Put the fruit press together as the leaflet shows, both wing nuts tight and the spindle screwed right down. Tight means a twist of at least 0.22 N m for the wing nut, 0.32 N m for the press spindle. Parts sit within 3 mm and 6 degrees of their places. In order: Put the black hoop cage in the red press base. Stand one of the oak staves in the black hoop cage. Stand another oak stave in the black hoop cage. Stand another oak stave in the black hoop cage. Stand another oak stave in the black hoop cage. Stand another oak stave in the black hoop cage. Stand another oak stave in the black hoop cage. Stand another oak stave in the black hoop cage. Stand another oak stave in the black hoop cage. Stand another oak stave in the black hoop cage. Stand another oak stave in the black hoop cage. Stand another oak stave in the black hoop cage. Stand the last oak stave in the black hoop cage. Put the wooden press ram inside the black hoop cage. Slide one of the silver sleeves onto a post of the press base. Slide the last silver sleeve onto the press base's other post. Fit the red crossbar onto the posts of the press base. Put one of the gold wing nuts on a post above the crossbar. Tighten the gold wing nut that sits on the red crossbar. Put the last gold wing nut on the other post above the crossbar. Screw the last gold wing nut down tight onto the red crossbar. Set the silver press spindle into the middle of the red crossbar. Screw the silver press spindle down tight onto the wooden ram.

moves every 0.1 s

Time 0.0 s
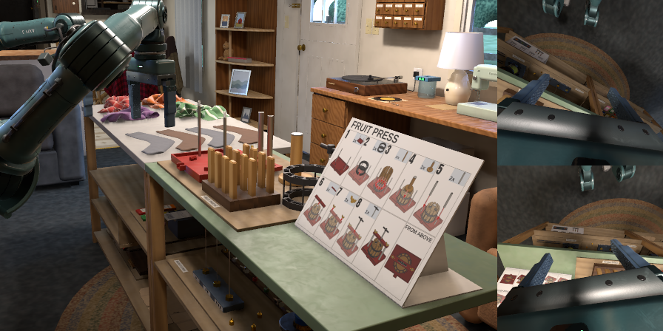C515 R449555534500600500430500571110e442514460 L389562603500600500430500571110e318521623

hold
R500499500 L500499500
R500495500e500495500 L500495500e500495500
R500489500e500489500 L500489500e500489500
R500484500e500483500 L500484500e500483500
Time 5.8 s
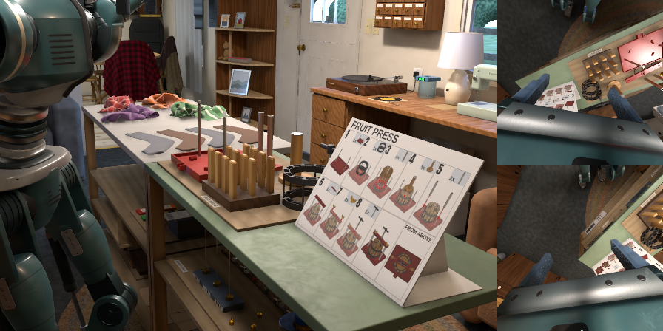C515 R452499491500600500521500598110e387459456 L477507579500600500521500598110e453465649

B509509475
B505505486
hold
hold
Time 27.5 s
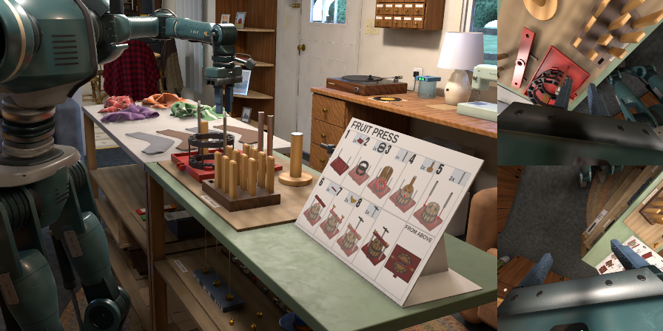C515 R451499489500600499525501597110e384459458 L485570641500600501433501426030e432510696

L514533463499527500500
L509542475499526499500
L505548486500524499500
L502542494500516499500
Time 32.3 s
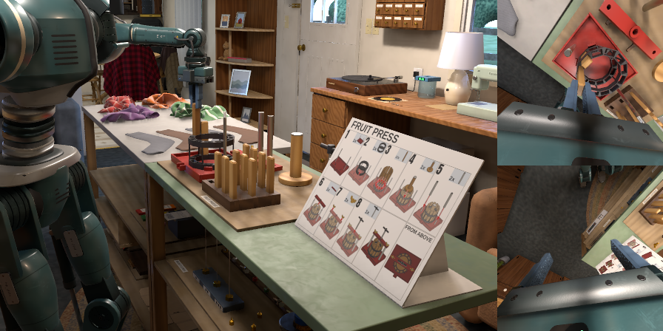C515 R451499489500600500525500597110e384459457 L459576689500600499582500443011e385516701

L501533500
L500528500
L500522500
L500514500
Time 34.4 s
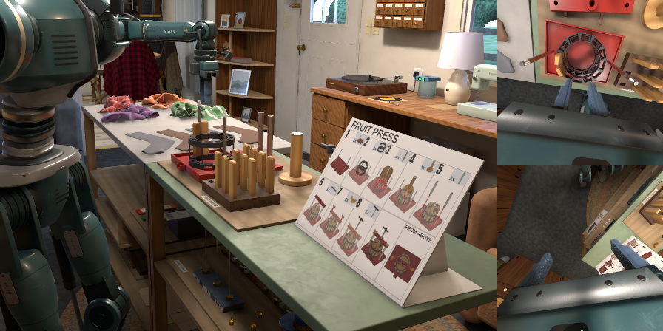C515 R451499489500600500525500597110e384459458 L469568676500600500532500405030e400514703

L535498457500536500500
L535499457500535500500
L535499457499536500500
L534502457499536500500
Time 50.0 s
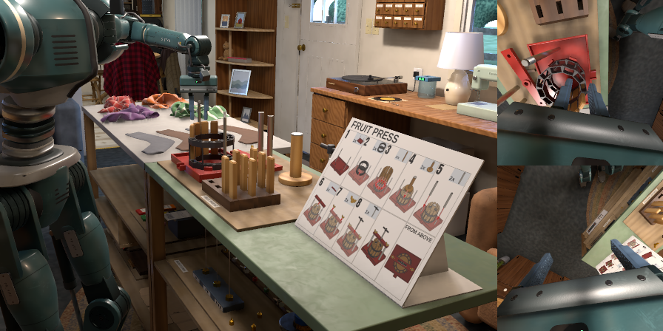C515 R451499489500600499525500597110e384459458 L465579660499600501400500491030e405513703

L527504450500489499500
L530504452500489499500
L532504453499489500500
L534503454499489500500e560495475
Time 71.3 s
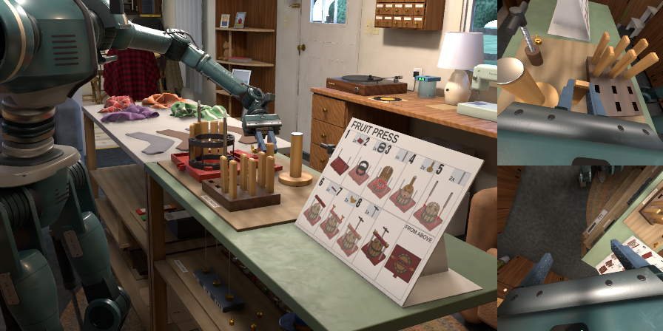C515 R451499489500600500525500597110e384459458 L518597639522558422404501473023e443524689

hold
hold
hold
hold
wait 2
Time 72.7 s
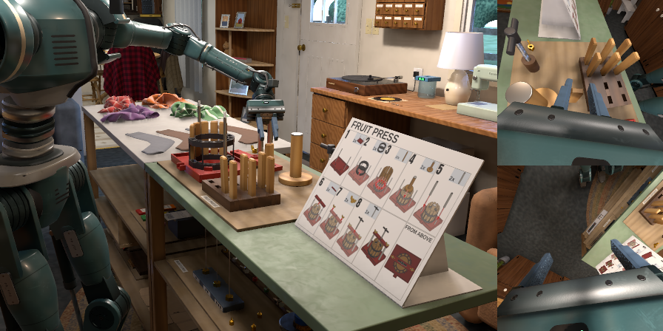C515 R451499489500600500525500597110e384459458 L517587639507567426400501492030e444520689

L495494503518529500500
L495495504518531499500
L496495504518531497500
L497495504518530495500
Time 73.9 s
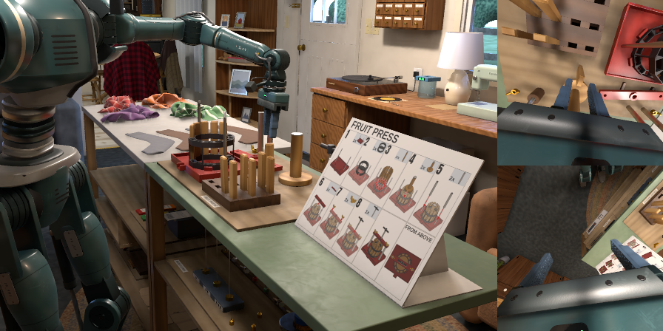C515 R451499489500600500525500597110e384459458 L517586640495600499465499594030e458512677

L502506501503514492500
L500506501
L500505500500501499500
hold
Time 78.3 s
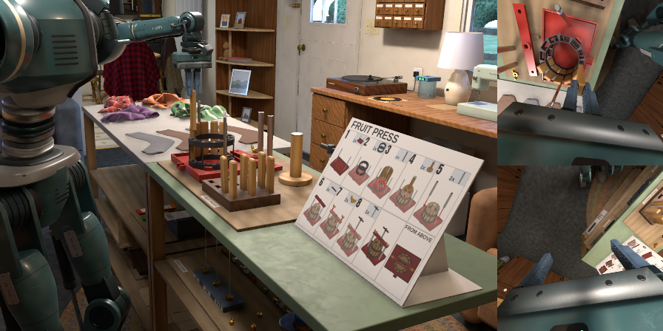C515 R451499489500600500525500597110e384459458 L458562674500600501409500458011e390518702

L500505500
L500501500
hold
hold
hold
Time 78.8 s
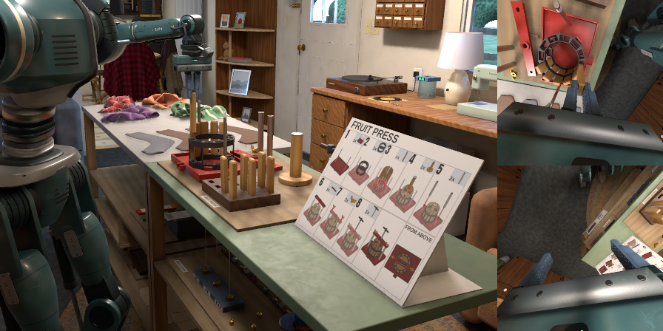C515 R451499489500600500525500597110e384459458 L458564674500600501409500458011e390518702

L500506499
L500512498
L499516498499500500500
L500518498499500499500
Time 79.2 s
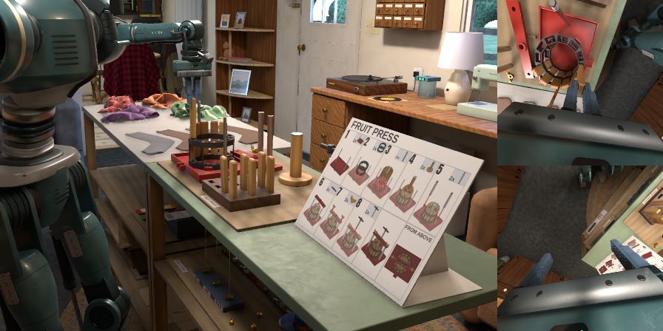C515 R451499489500600500525500597110e384459458 L458569673500600500409500458011e389518702

L500525499e498503499
L500531500
L500534500
L500533500
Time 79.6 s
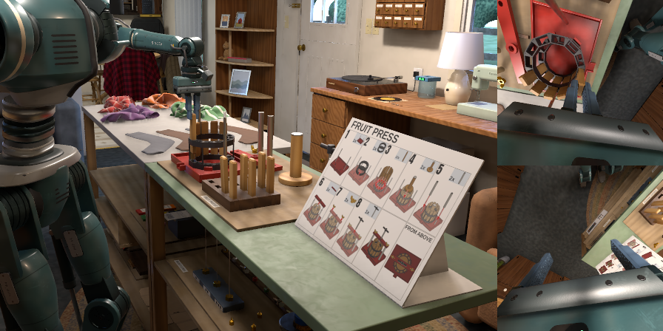C515 R451499489500600500525500597110e384459458 L458582673500600500409500458011e389518702

L500528500
L500522500e503500501
L500515500e502504500
L500508500e501502500
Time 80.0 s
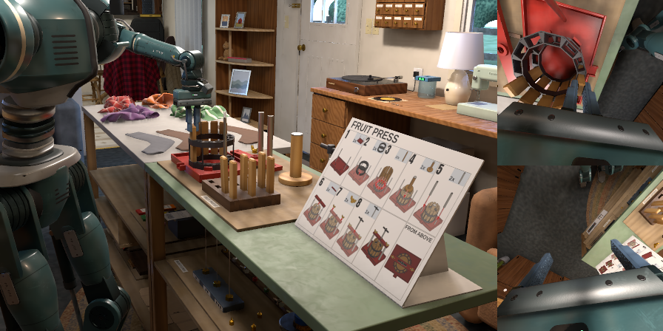C515 R451499489500600500525500597110e384459458 L458590673500600500409500458011e391518702

L500503500
hold
hold
L500500500500500500513
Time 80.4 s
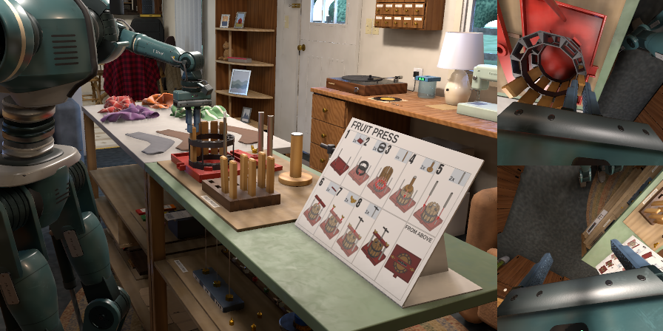C515 R451499489500600500525500597110e384459458 L458591673500600500409500458012e391517702

hold
hold
hold
L500499500
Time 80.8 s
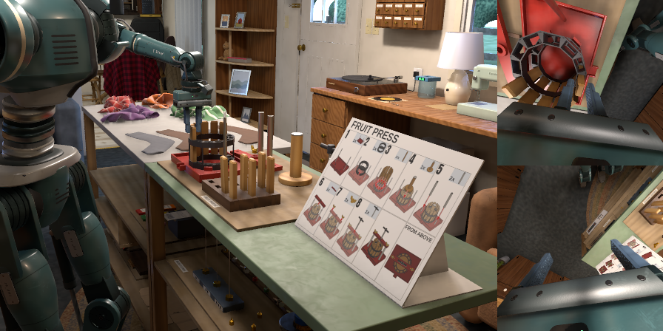C515 R451499489500600500525500597110e384459458 L458591673500600500409500458024e391517702

L500491500
L501481499500500500506
L504472491
L508468480
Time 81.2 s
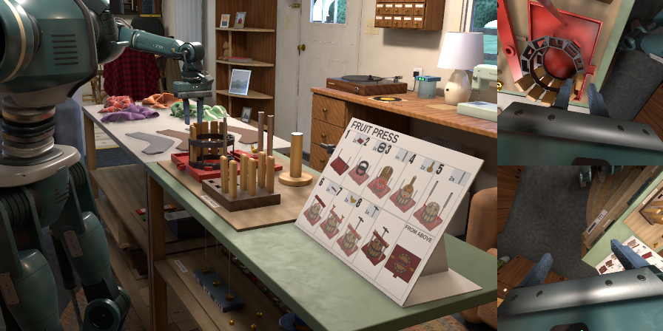C515 R451499489500600500525500597110e384459458 L459582671500600500409500458030e391517702

L514478466e531498503
L519492454e547496503
L521500448
L521502448
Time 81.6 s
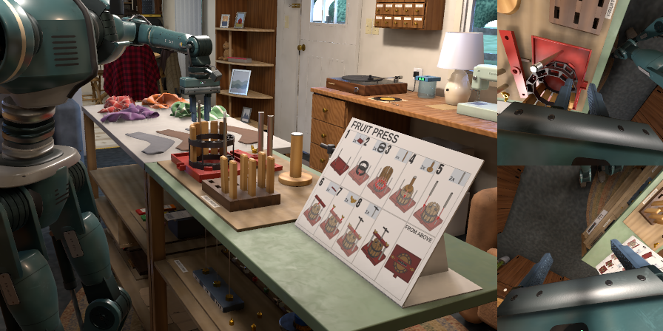C515 R451499489500600500525500597110e384459458 L466578652500600501409501458030e408515702

L520502448
L521501448499500500500
L522501448
L522501448e559487471
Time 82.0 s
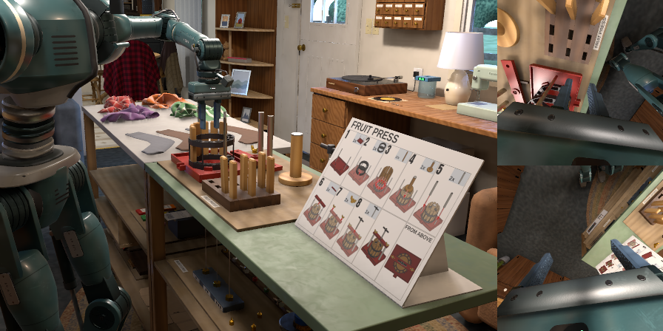C515 R451499489500600499525501597110e384459458 L475579630500600501409500458030e435510695

L521501448e556488466
L521501449e551490462
L520505450e545495461
L518509455499500500500e538499460
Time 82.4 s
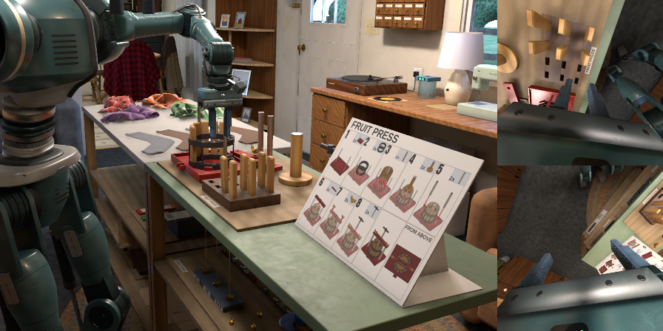C515 R451499489500600499525501597110e384459458 L484580609500600501409500457030e457506678

L512516469
L506521485
L502518496
L500511500
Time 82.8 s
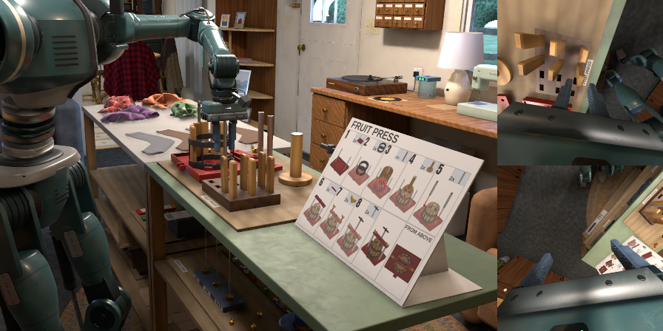C515 R451499489500600500525500597110e384459458 L486587602500600500410500457030e464509670

L501504501500500500500
L500501500
hold
hold
hold
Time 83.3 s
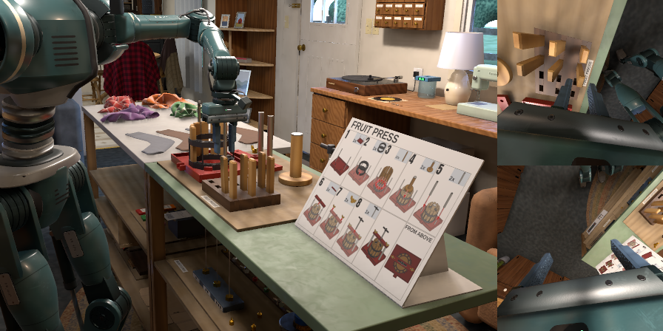C515 R451499489500600500525500597110e384459458 L486588602500600500410500457030e464509669

L500506500501500498500
L500512499503501496500
L499515499
L499514499
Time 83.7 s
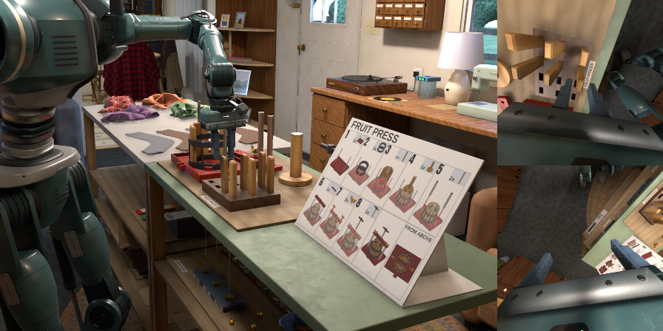C515 R451499489500600500525500597110e384459458 L486593602503600503409504458030e465511668

L500510500
L500506501
L500503500
L500501500
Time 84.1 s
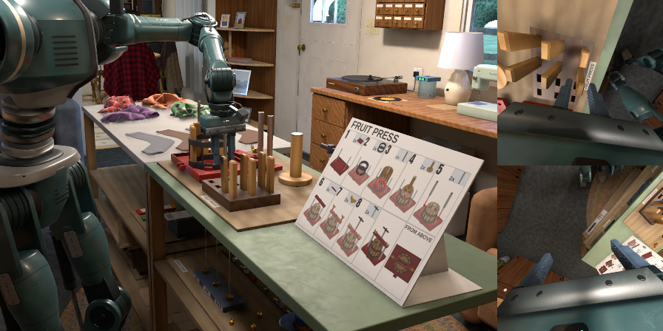C515 R451499489500600500525500597110e384459458 L486595602503600503409504458030e466512667

hold
L500500500500500499470
hold
L500500500500500500500
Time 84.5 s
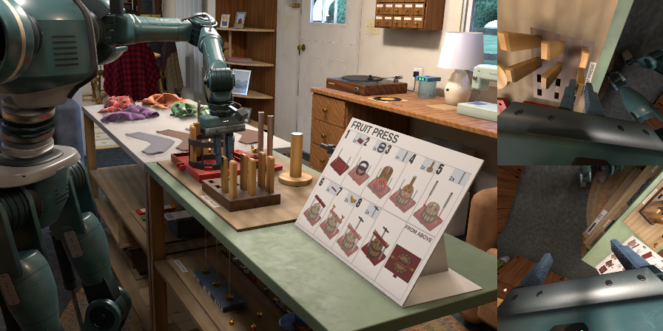C515 R451499489500600500525500597110e384459458 L486595602504600503409505458013e466512667

hold
hold
hold
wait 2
L500491500
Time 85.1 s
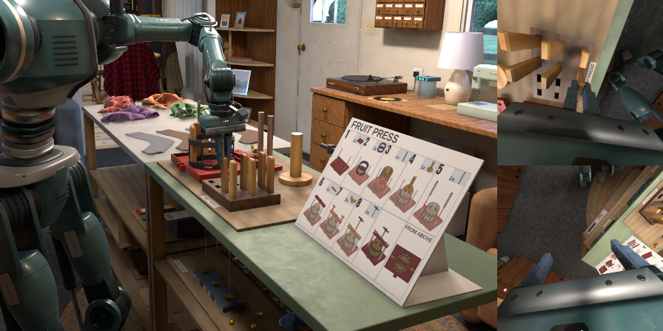C515 R451499489500600500525500597110e384459458 L486595602504600503409505458011e466512667

L500480500
L501465502
L501456506e492479509
L503455517
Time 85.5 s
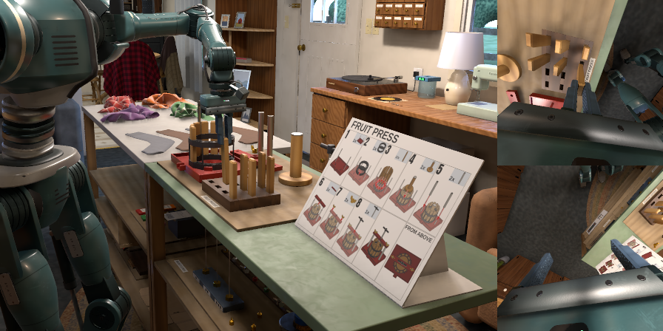C515 R451499489500600500525500597110e384459458 L486579604504600503409505458011e463506670

L505463531500500501500
L507474544
L509482550
L508487552
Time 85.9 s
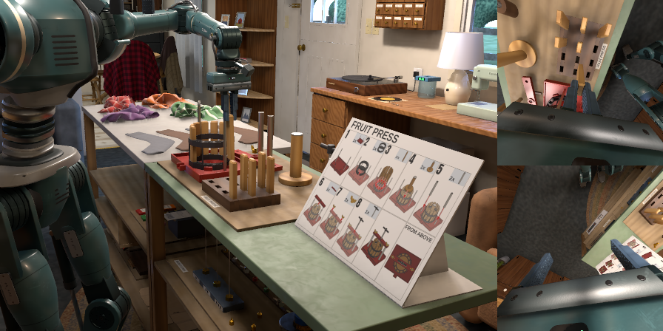C515 R451499489500600500525500597110e384459458 L489569622503600502409503458011e452504683

L506488552
L504487553500499501500
L502487553
L501487553
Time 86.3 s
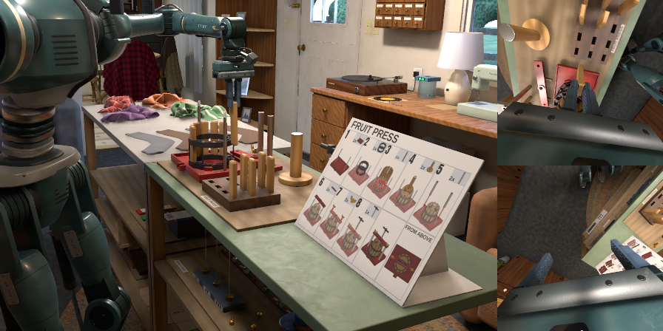C515 R451499489500600500525500597110e384459458 L491564644502600501409502458011e437507694

L500487553
L498487553
L497487552
L495486552500500501500
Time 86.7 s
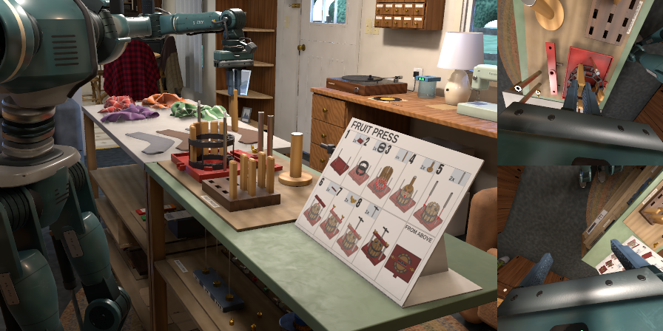C515 R451499489500600500525500597110e384459458 L490558666502600501409502458011e424510699

L493488551
L493494548
L493502542e483509502
L495512527
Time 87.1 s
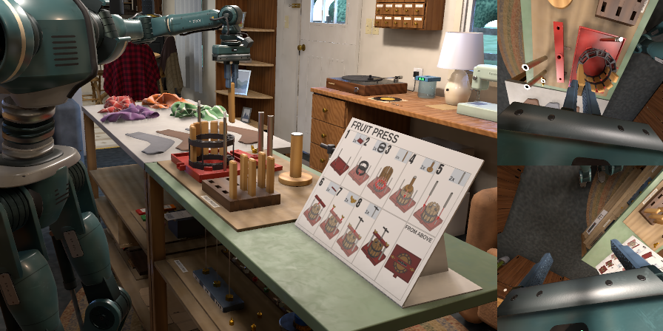C515 R451499489500600500525500597110e384459458 L487557685501600500409501458011e416513701

L498519512
L500517503
L500511501
L500504500
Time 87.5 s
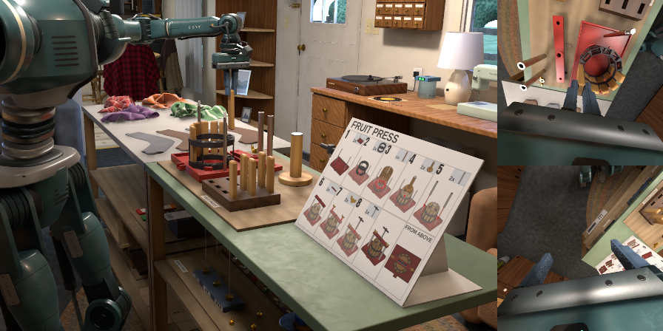C515 R451499489500600500525500597110e384459458 L487563687501600501409501458011e414514702

hold
hold
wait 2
L499506499500500501500
L497512499
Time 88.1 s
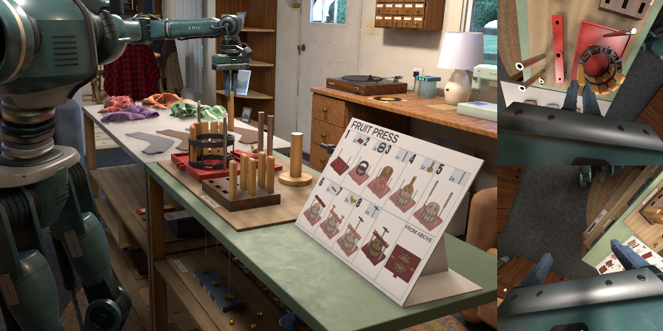C515 R451499489500600500525500597110e384459458 L487565687500600501409500458011e414514702

L497516499
L498519500
L500525500
L500531500
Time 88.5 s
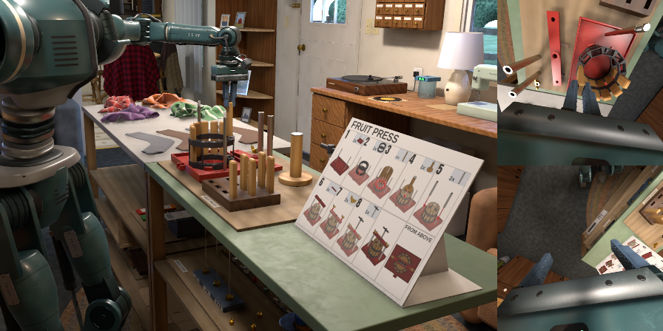C515 R451499489500600500525500597110e384459458 L486574687500600501409500458011e413514702

L500534500499500500500
L500533500
L500528499
L500521499
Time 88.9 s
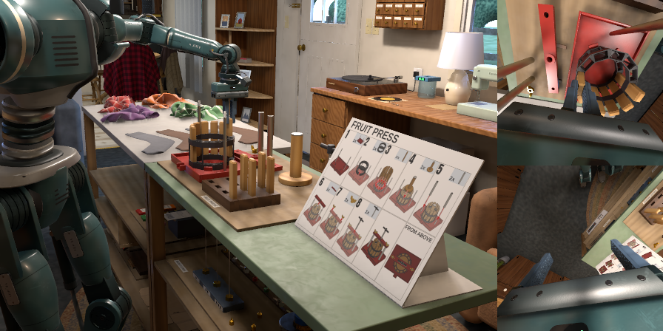C515 R451499489500600500525500597110e384459458 L486587687500600501409500458011e415514701

L500514499
L500508499
L500504499
hold
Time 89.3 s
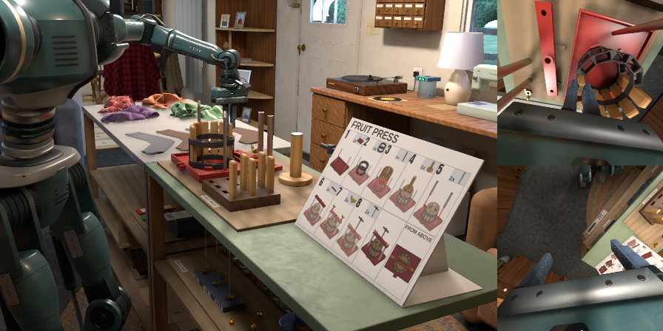C515 R451499489500600500525500597110e384459458 L486590687500600501409500458011e416514701

hold
hold
L500500499500500500513
hold
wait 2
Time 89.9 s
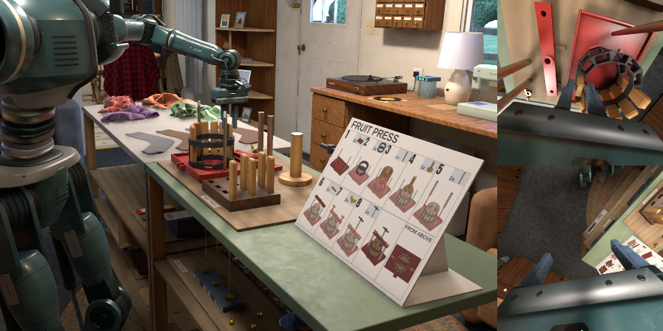C515 R451499489500600500525500597110e384459458 L486590686500600501409500458024e416514701

L500495501
L500486501
L501473498500500500506
L503460493
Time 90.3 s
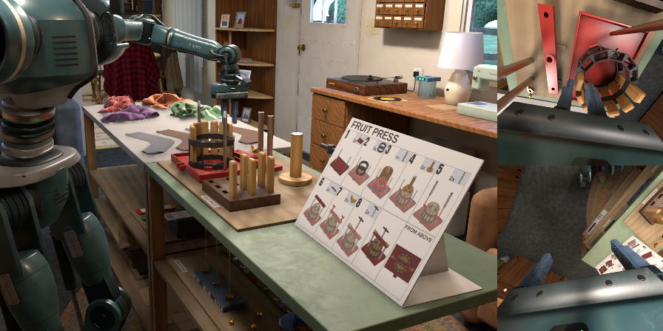C515 R451499489500600500525500597110e384459458 L486584686500600501409500457024e415514701

L507462481
L513478465
L517494453
L518503448
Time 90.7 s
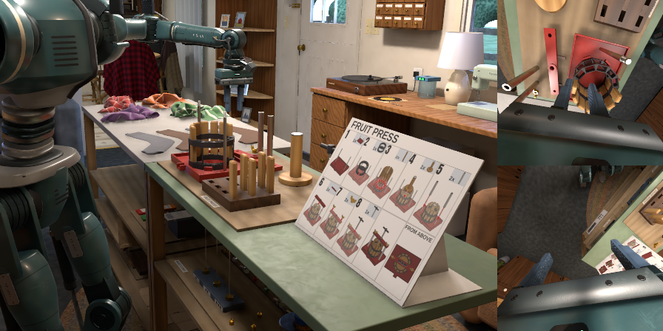C515 R451499489500600500525500597110e384459458 L491574674500600501409500458030e422512700

L516506446
L514507446
L512507446499500500500e536494483
L510507445e537494480
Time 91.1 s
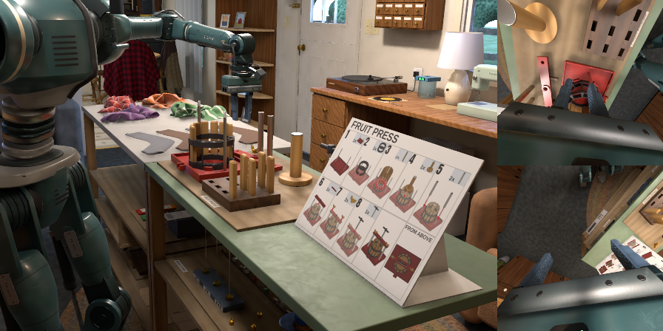C515 R451499489500600499525500597110e384459458 L497577651500600501410500457030e437510694

L508507445e536493478
L506507444
L504506444
L502506444
